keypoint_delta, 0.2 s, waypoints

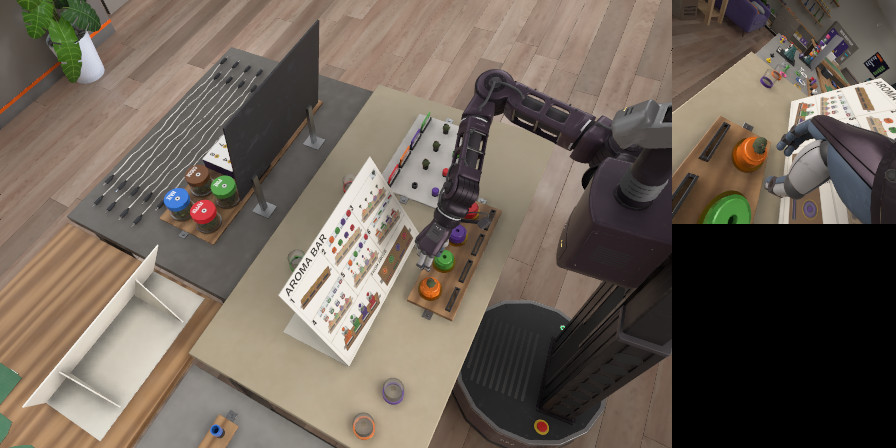R 153 1096 597, -1 100 -2, -70 -2 -72, 35, tips 12 15 105, 20 63 106, 6 63 105, -9 34 55, -18 33 48. Base. Camera 1201, -7 83 55, 100 8 0

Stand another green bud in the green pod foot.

R504499555506500503500501497t500499500i500500500m500500500r500500500l500500500 B500500500
